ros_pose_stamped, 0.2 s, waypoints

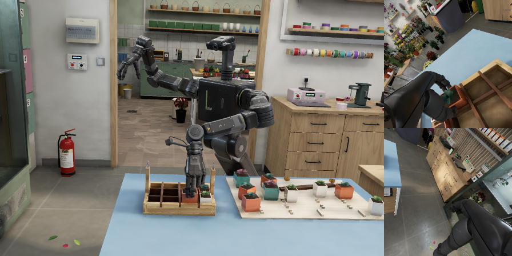R 326 -439 410, 0 0 -100, 100 0 0, 96, tips 15 -12 123, 21 106 124, 4 106 125, -13 107 122, -28 104 102. L 618 363 83, 0 -1 -100, -67 -75 1, 40, tips 15 -18 124, 24 -73 125, 6 -73 125, -10 -42 57, -22 -42 52. Base. Camera 1499 1213 657, -69 -67 -26, -71 71 5
right_pose: {position: {x: 0.3261, y: -0.4386, z: 0.4096}, orientation: {x: 0.708, y: 0.706, z: 0.001, w: 0.000}}
right_gripper: {position: 0.0960}
right_thumb: {thumb_x: 0.0149, thumb_y: -0.0120, thumb_z: 0.1231}
right_index: {index_x: 0.0211, index_y: 0.1057, index_z: 0.1242}
right_middle: {middle_x: 0.0039, middle_y: 0.1063, middle_z: 0.1253}
right_ring: {ring_x: -0.0125, ring_y: 0.1067, ring_z: 0.1216}
right_little: {little_x: -0.0282, little_y: 0.1044, little_z: 0.1022}
left_pose: {position: {x: 0.6182, y: 0.3630, z: 0.0827}, orientation: {x: 0.934, y: -0.357, z: 0.000, w: 0.004}}
left_gripper: {position: 0.0402}
left_thumb: {thumb_x: 0.0152, thumb_y: -0.0180, thumb_z: 0.1241}
left_index: {index_x: 0.0238, index_y: -0.0731, index_z: 0.1253}
left_middle: {middle_x: 0.0063, middle_y: -0.0732, middle_z: 0.1253}
left_ring: {ring_x: -0.0098, ring_y: -0.0423, ring_z: 0.0569}
left_little: {little_x: -0.0220, little_y: -0.0417, little_z: 0.0519}
base: {forward: 0.0000, left: 0.0000, turn_left: 0.000}

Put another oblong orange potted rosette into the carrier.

right_pose: {position: {x: 0.3261, y: -0.4388, z: 0.4095}, orientation: {x: 0.708, y: 0.706, z: 0.001, w: 0.001}}
left_pose: {position: {x: 0.6182, y: 0.3630, z: 0.0778}, orientation: {x: 0.934, y: -0.357, z: 0.000, w: 0.004}}
left_gripper: {position: 0.0254}
left_thumb: {thumb_x: 0.0159, thumb_y: -0.0256, thumb_z: 0.1226}
left_index: {index_x: 0.0230, index_y: -0.0692, index_z: 0.1252}
left_middle: {middle_x: 0.0062, middle_y: -0.0692, middle_z: 0.1243}
left_ring: {ring_x: -0.0099, ring_y: -0.0415, ring_z: 0.0576}
left_little: {little_x: -0.0214, little_y: -0.0409, little_z: 0.0527}
